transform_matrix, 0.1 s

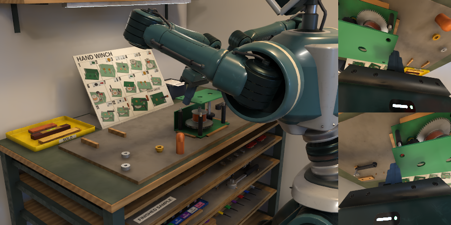R 410 -203 136, 37 -5 -93, 3 100 -4, 0. L 415 2 140, 36 5 -93, -2 100 5, 0. Base. Camera -303 941 490, 61 -72 -32, -76 -65 0
right matrix: -0.930 0.032 0.366 0.410 0.016 0.999 -0.046 -0.203 -0.367 -0.037 -0.930 0.136; gripper: 0.000
left matrix: -0.931 -0.023 0.363 0.415 -0.003 0.998 0.055 0.002 -0.364 0.050 -0.930 0.140; gripper: 0.000
base: 0.000 0.000 0.000

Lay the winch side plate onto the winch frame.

right matrix: -0.925 -0.003 0.380 0.410 -0.008 1.000 -0.011 -0.192 -0.380 -0.013 -0.925 0.139
left matrix: -0.924 -0.014 0.382 0.413 -0.014 1.000 0.004 -0.010 -0.382 -0.001 -0.924 0.142
